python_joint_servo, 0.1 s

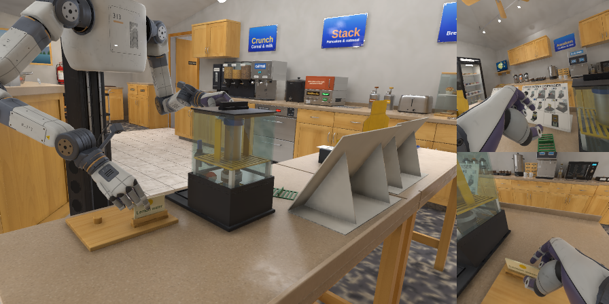R joints -8 46 -18 90 47 -21 43, 490 -340 852, 21 51 -83, 93 -37 0, 16, tips 15 25 124, 15 68 126, 6 44 74, -10 40 66, -21 39 59. L joints -5 20 -32 120 -42 -40 85, 519 95 1052, 68 -36 -64, -73 -33 -59, 19, tips 15 -23 124, 15 -70 125, 6 -43 74, -10 -40 66, -21 -39 60. Torso joints 870. Camera 1012 -919 1174, -42 88 -23, 90 44 4
right.servo_j([-0.134, 0.807, -0.310, 1.570, 0.813, -0.371, 0.756])
right.gripper.move(0.016)
right.move_thumb(0.015, 0.025, 0.124)
right.move_index(0.015, 0.068, 0.126)
right.move_middle(0.006, 0.044, 0.074)
right.move_ring(-0.010, 0.040, 0.066)
right.move_little(-0.021, 0.039, 0.059)
left.servo_j([-0.084, 0.356, -0.553, 2.096, -0.726, -0.707, 1.478])
left.gripper.move(0.019)
left.move_thumb(0.015, -0.023, 0.124)
left.move_index(0.015, -0.070, 0.125)
left.move_middle(0.006, -0.043, 0.074)
left.move_ring(-0.010, -0.040, 0.066)
left.move_little(-0.021, -0.039, 0.060)
torso.move(0.870)

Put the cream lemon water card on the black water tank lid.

right.servo_j([-0.135, 0.807, -0.309, 1.571, 0.812, -0.372, 0.757])
right.gripper.move(0.008)
right.move_thumb(0.015, 0.030, 0.124)
right.move_index(0.015, 0.062, 0.126)
right.move_little(-0.021, 0.039, 0.060)
left.move_ring(-0.010, -0.040, 0.065)
